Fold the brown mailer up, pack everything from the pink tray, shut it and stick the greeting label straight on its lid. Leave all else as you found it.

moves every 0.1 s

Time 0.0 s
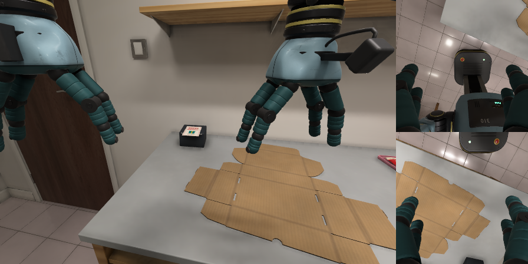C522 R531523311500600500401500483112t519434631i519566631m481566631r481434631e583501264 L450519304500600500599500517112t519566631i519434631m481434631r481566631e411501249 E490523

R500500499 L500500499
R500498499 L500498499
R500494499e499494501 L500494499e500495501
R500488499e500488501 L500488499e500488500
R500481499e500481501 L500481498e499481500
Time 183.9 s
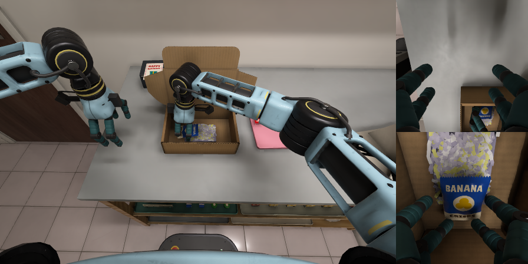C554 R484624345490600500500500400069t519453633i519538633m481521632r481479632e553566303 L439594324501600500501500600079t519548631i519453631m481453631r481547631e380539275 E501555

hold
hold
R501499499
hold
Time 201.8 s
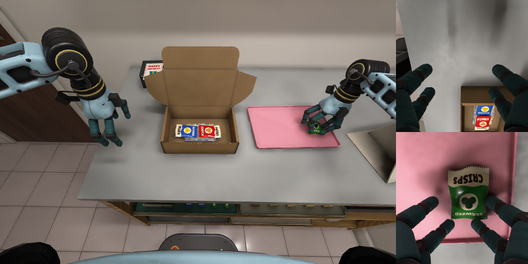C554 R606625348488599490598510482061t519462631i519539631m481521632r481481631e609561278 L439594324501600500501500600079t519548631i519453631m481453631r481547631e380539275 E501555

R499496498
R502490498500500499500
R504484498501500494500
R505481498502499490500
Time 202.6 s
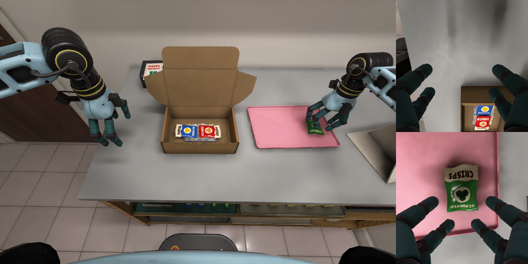C554 R608619348498600491599500483061t519462631i519539631m481521632r481481631e611559276 L439594324501600500501500600079t519548631i519453631m481453631r481547631e380539275 E501555

hold
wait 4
R500499498
hold
hold
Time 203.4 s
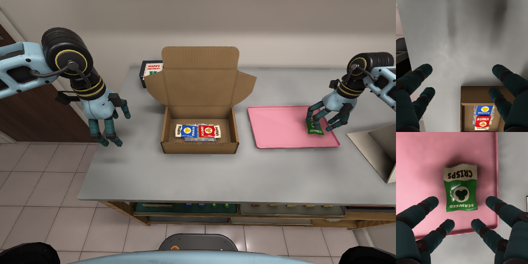C554 R608619347498600491599500483061t519462631i519539631m481521632r481481631e611559276 L439594324501600500501500600079t519548631i519453631m481453631r481547631e380539275 E501555

hold
R499507499505499499500
R498514500511498498500e510499485
R498516499511498498500
R499514498508499499500
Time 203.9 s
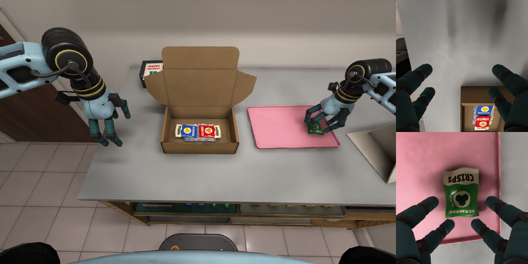C554 R608623348500600500599500485061t519462631i519539631m481521632r481481631e613559272 L439594324501600500501500600079t519548631i519453631m481453631r481547631e380539275 E501555

R499511498
R499510499503500500500
hold
R500503499
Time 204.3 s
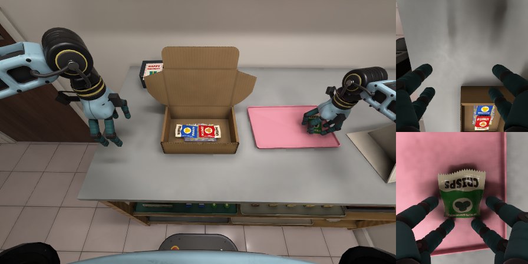C554 R607627348501600504599500485061t519462631i519539631m481521632r481481631e614559270 L439594324501600500501500600079t519548631i519453631m481453631r481547631e380539275 E501555

hold
R500500499
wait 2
Rt500508500i500495500
Rt500505501i500498501
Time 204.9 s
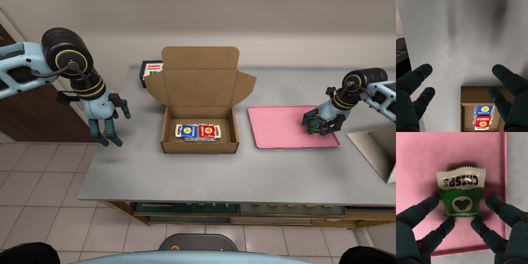C554 R607627348501600504599500485059t519463631i519538631m481521632r481481631e614559270 L439594324501600500501500600079t519548631i519453631m481453631r481547631e380539276 E501555

Rt500504501i500498501
Rt500504501i500498501
Rt500505501i500498501
Rt500506500i500497501
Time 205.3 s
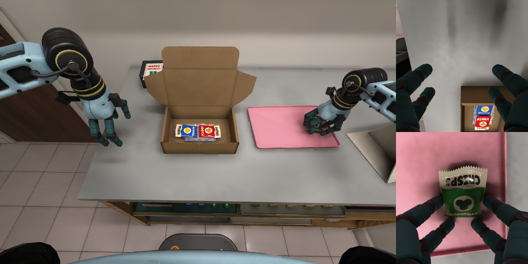C554 R607627348501600504599500485051t519469633i519536632m481521632r481481631e614559270 L439594324501600500501500600079t519548631i519453631m481453631r481547631e380539276 E501555

Rt500506500
Rt500507500
Rt500506500i500496500
Rt500504500i500495500
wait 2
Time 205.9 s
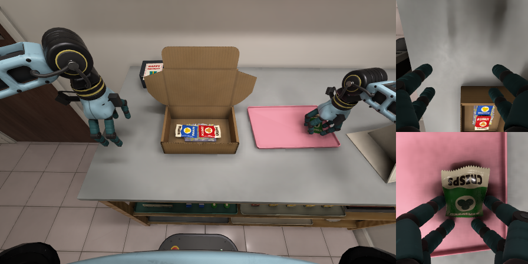C554 R607627348501600504599500485048t519472633i519537633m481521632r481481631e614559270 L439594324501600500501500600079t519548631i519453631m481453631r481547631e380539276 E501555

R500494499498500500500
R500487499495500500500
R500477500491500501500
R499473500488500502500
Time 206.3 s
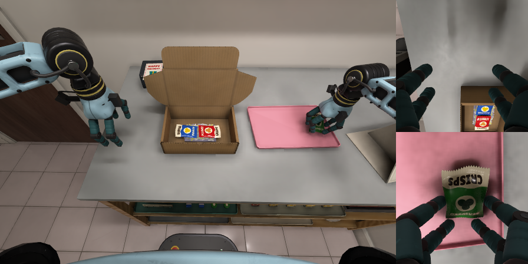C554 R608623348500600499599500485049t519472633i519537633m481521632r481481631e613559272 L439594324501600500501500600079t519548631i519453631m481453631r481547631e380539275 E501555

R499478500490500502500
hold
hold
hold
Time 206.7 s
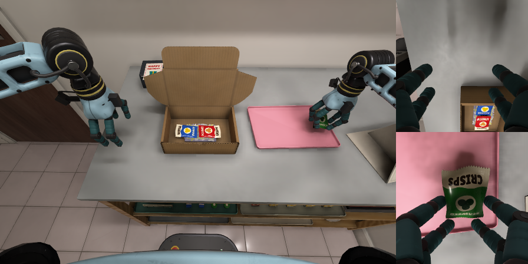C554 R607618348498600491599500485049t519472633i519537633m481521632r481481631e611557276 L439594324501600500501500600079t519548631i519453631m481453631r481547631e380539275 E501555

hold
hold
R481482495500512499500
R461467490500525500500
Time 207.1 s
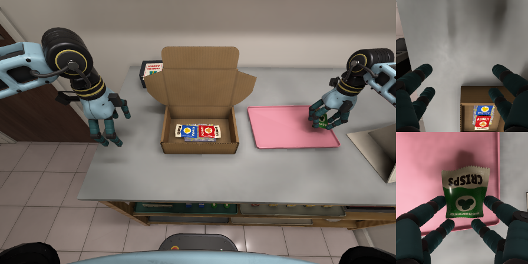C554 R605616347498600491598500479049t519472633i519537633m481521632r481481631e611557276 L439594324501600500501500600079t519548631i519453631m481453631r481547631e379539275 E501555

R440463486500535500500
R428471484500540500500
R422479484500542500500
R419483485500543501500
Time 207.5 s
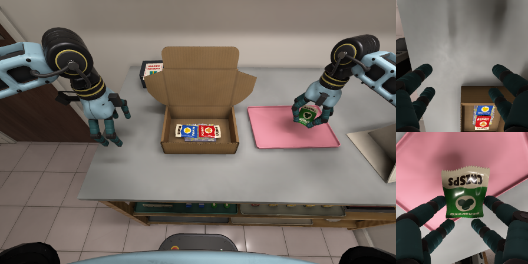C554 R581606343495600493578499438049t519472633i519537633m481521632r481481631e612556275 L439594324501600500501500600079t519548631i519453631m481453631r481547631e380539276 E501555

R419484485499543501500
R418484485499544501500
R417485488499547501500
R417487492500549501500
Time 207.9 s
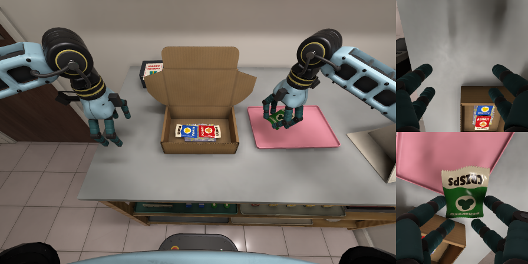C554 R554601339493600496537499407049t519472633i519537633m481521632r481481631e607557281 L439594324501600500501500600079t519548631i519453631m481453631r481547631e380539276 E501555

R416490497500544501500e464502535
R416493499500534501500
R416496500500520501500
R416499500
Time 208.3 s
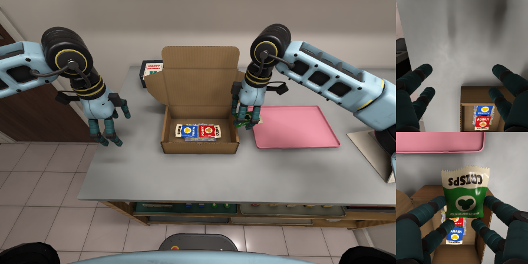C554 R526599339492600499500499400049t519472633i519537633m481521632r481481631e594557293 L439594324501600500501500600079t519548631i519453631m481453631r481547631e380539275 E501555

R417501503
R420506505
R429519511
R443535515501500501500
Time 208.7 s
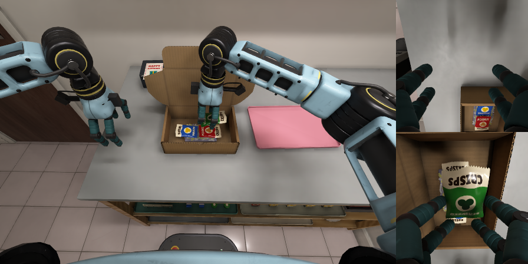C554 R500603342492600498499498400049t519472633i519537633m481521632r481481631e572558303 L439594324501600500501500600079t519548631i519453631m481453631r481547631e380539275 E501555

R463546513
R481550508
R494542503
R499530500
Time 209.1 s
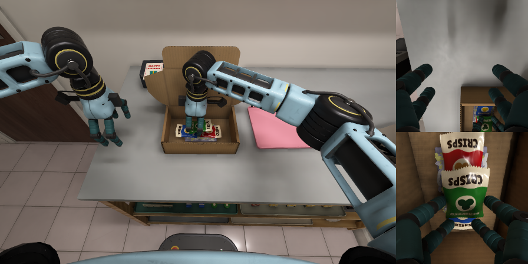C554 R493616345492600498499498400049t519472633i519537633m481521632r481481631e562563303 L439594324501600500501500600079t519548631i519453631m481453631r481547631e380539275 E501555

R501516500
R501507499
hold
hold
hold
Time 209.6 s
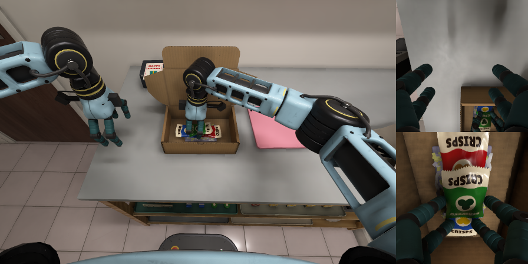C554 R493621345491600499499499400049t519472633i519537633m481521632r481481631e562565303 L439594324501600500501500600079t519548631i519453631m481453631r481547631e380539275 E501555

hold
hold
hold
R502500500
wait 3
R501499499t500494500i500499500
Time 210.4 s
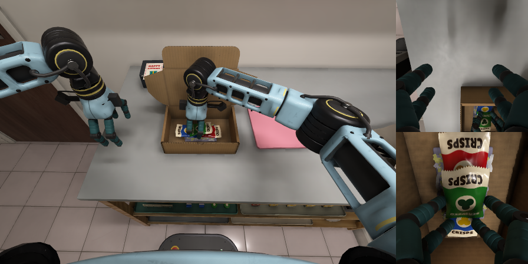C554 R493621345491600499499499400049t519472633i519537633m481521632r481481631e562565303 L439594324501600500501500600079t519548631i519453631m481453631r481547631e380539275 E501555

Rt500491500i500499500
Rt500490501i500501500
Rt500492500i500501500
Rt500496498i500501499
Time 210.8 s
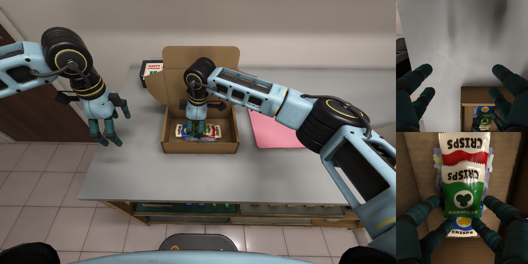C554 R493621345491600499499499400059t519462634i519537633m481521632r481481631e562565303 L439594324501600500501500600079t519548631i519453631m481453631r481547631e380539275 E501555

Rt500497498i500502499
hold
Rt500501499i500501499
hold
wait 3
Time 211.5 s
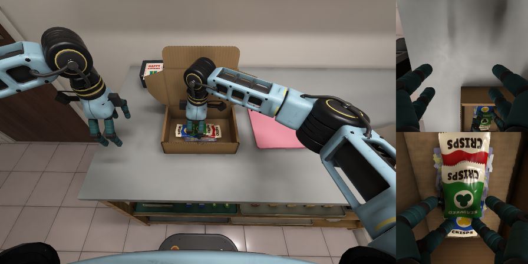C554 R493621345491600499499499400061t519461631i519538631m481521632r481481631e562565303 L439594324501600500501500600079t519548631i519453631m481453631r481547631e380539275 E501555

R501493499t500512500i500488500m500504499r500494500 Lt500488500i500511500m500512500r500488500
R501483499 Li500512500
R502461499t500511500i500489500 Lt500488500i500511500m500512500r500489500
R508443498t500504498i500492498m500492497r500507497 L501498502t500488500i500511500m500512500r500488500
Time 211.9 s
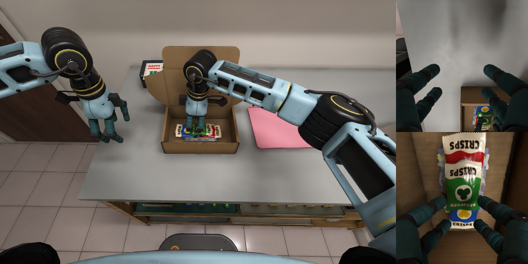C554 R494613345491600500499500400038t519473631i519527631m481524631r481476631e562563303 L439594324501600500501500600055t519535631i519464631m481464631r481536631e380539275 E501555

R530443496500500499500t500503500i500497500m500501500r500499500 L504493518t500489500i500512500m500512500r500488500
R555454493499500497500 L507488537t500493499i500511498m500511498r500489498
R575466492499500496500r500495501 L509484552499501500500t500496500i500504500m500504500r500496500
R583472491498500495500 L511482558t500493499i500510498m500510498r500490498
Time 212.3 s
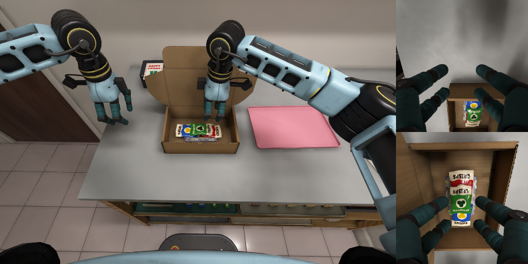C554 R511598343494600500499500400034t519475631i519525631m481525631r481476631e575556302 L441590337501600499502501600035t519525631i519474631m481475631r481526631e385538282 E501555

R584473490498500495500 L510481559t500485495i500522493m500521493r500478493
R582473491498500495500e553482475 L509481559501501501500t500501500i500500501m500499500r500501500
R579471501499500495500e544478476 L509481558i500493502m500493502r500507502
R574471513e530479482 L509482555501501501500
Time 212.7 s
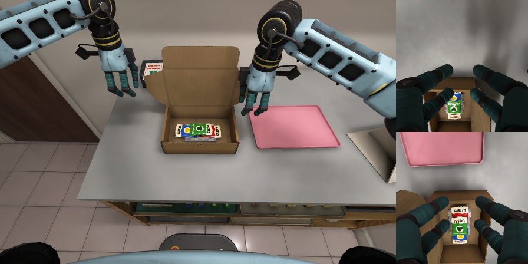C554 R538589342498600499499499400034t519475631i519525631m481525631r481475631e593551294 L444584357500600498503502600029t519523630i519479631m481479630r481521630e398536294 E501555

R562474529e512482493 L507487539i500494501
R546478542
R525486550499500499500 L500498507
R508492550
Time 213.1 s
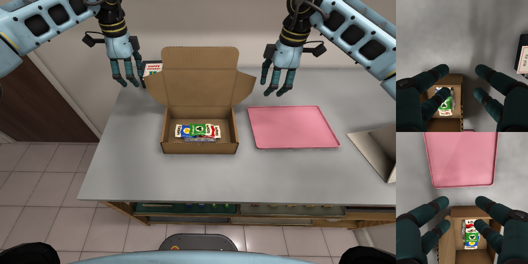C554 R552582356499600497499497400034t519475631i519525631m481525631r481475631e594546293 L445582364500600498503502600034t519525631i519475631m481475631r481525631e407534299 E501555

R499497536
R498499519
hold
hold
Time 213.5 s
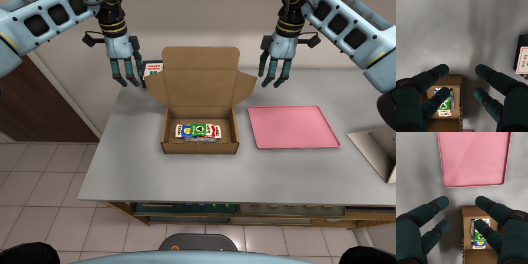C554 R552582363500600497499497400034t519475631i519525631m481525631r481475631e586544298 L445582365500600499503501600034t519525631i519475631m481475631r481525631e407534299 E501555

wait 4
R499500499
hold
hold
hold
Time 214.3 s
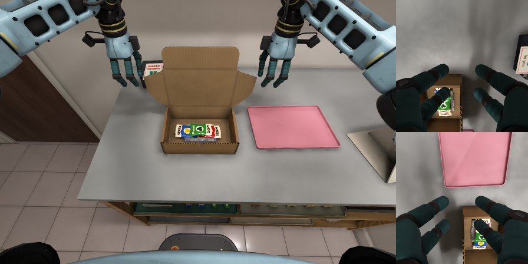C554 R551582364500600498499498400034t519475631i519525631m481525631r481475631e586544298 L445582365500600499503501600034t519525631i519475631m481475631r481525631e407534299 E501555

R495499495501504500500t500506500i500494500m500495500r500505500 L505499497500498500500t500496500i500505500m500505500r500495500
R489499493501507500500 L511499495501497500500
R479499494501507500500t500506500i500494500m500495500r500506500 L521499495t500496500i500505500m500505500r500495500
R470500497t500506500i500494500m500495500r500506500 L530499497t500496500i500505500m500505500r500495500
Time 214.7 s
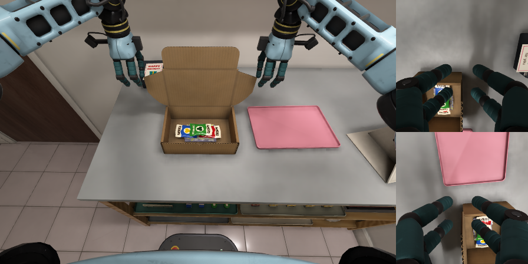C554 R548582362500600499493499400023t519481631i519520631m481521631r481479631e586544298 L448582364500600499501501600026t519521631i519479631m481480631r481520631e408534299 E501555

R464500500t500506500i500494500m500495500r500505500 L536500498t500496500i500505500m500505500r500495500
R464500502t500506500i500494500m500495500r500505500 L536500499t500496500i500505500m500505500r500495500
R474499501t500506500i500494500m500495500r500505500 L526500499t500496500i500505500m500505500r500495500
Rt500506500i500494500m500495500r500505500 Lt500496500i500505500m500505500r500495500
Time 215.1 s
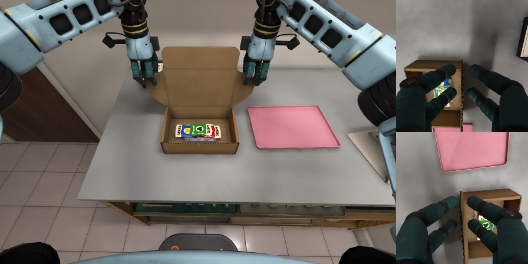C554 R537582363500600499492499400009t519488631i519513631m481515631r481485631e579544301 L459582364500600499500501600015t519516631i519485631m481485631r481515631e415534302 E501555

Rt500506500i500494500m500495500r500505500 Lt500496500i500505500m500505500r500495500
Rt500506500i500494500m500495500r500505500 L501499498t500496500i500505500m500505500r500495500
Rt500502500i500494500m500495500r500505500 Lt500496500i500505500m500505500r500495500
R500500499t500501499i500499499m500501500r500506500 Lt500496500i500505500m500505500r500495500
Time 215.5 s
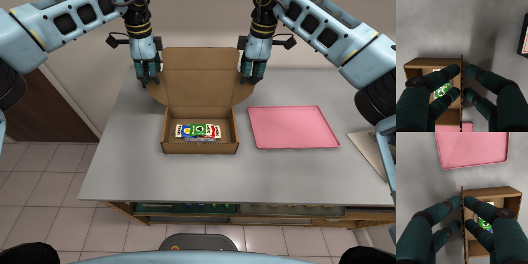C554 R536582363500600499492499400000t519493632i519509632m481511631r481491631e578544301 L461582364500600499500501600005t519511631i519490631m481491631r481509631e415534302 E501555

Rt500507497i500491496m500493497r500507497 Lt500496500i500505500m500505500r500495500
Rt500518491i500477487m500479489r500520489 Lt500496500i500502500m500501500r500500499
Rt500526485i500465476m500467478r500530478 Lt500496499i500507497m500508497r500492497
Rt500527482i500462471m500464474r500533474 Lt500487493i500522487m500523487r500477487
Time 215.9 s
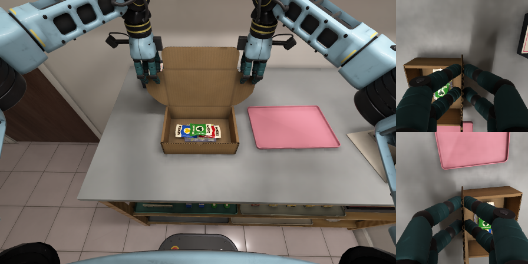C554 R536582363500600499492499400000t519495631i519507631m481509630r481495630e578544301 L461582364500600499500501600000t519508631i519492632m481492632r481508631e415534302 E501555

Rr500532475 Lt500479487i500534476m500534476r500465476
Lt500476484i500536472m500537471r500463471
R500498498 Lt500477485
Lt500478486r500464472
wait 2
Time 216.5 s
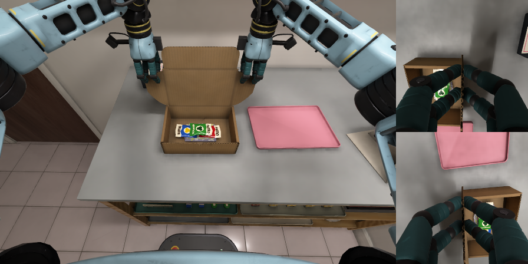C554 R536582363500600499492499400000t519495631i519507631m481508630r481496630e578544301 L461582364500600499500501600000t519507630i519494631m481494631r481506631e415534302 E501555

R499499494501515500500 L500499494501485500500
R498499489502530500500 L501499489502469500500
R496499486503540500500 L502500485503459500500e488495494
R494500485504541501500 L504500485504457499500
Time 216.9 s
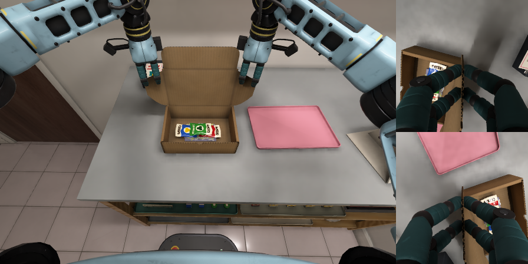C554 R535582360501600502461502408000t519495631i519507631m481508630r481496630e581544300 L461582361500600502468498595000t519507630i519495630m481494631r481506631e412533301 E501555

R493500486504541502500 L505500486504458499500
R492501488503540502500 L507501487503458498500
R490501489503540502500 L508501488503458498500
R489501490503540503500 L510501489503458497500
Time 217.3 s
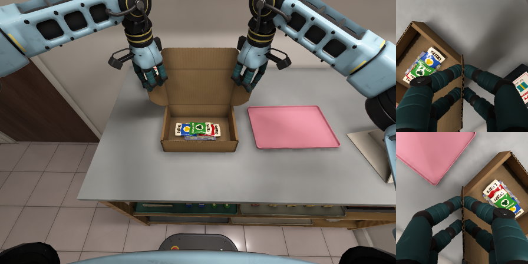C554 R532583356501600506423504436000t519495631i519507631m481508630r481496630e583546299 L463583357500600507427495568000t519507630i519495630m481494631r481506631e409532299 E501555

R488501491504540503500 L511501491503458497500
R487501492504540504500 L512501492503458496500
R486501494504540504500 L513502494503459496500
R486501496504539505500 L513502495503459495500
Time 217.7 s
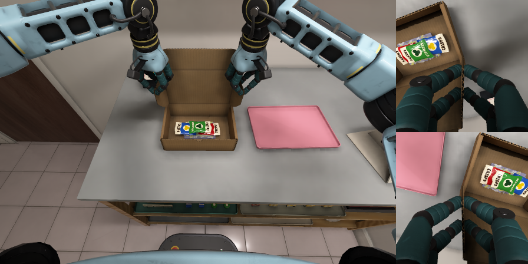C554 R528583354501600510403503478000t519495631i519507631m481508630r481496630e584547299 L467583355500599510404497526000t519507630i519495630m481494631r481506631e409531299 E501555

R486501497504536505500 L513501496503462495500
R487501496505531504500 L512502497505467495500e503495500
R491505490511521503500 L509506490511478496500
R495510482518511502500 L505510482518489498500
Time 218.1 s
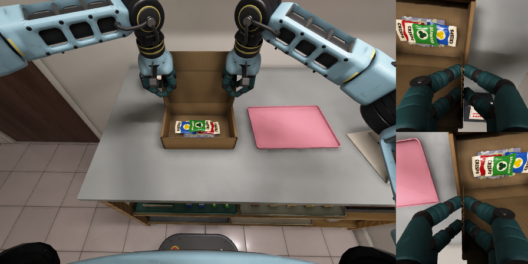C554 R525585353501598518401499511000t519495631i519507631m481507630r481495630e583548299 L470585353500598519400502491000t519507630i519495630m481494631r481506631e409530298 E501555

R497511478520503501500 L502512478520497499500
R498511480518500501500 L501512480518500499500
R499511484515499500500 L504512482514502499500e484522496
R499511486515499500500i500462470m500467475 L503513484514502500500e485561501
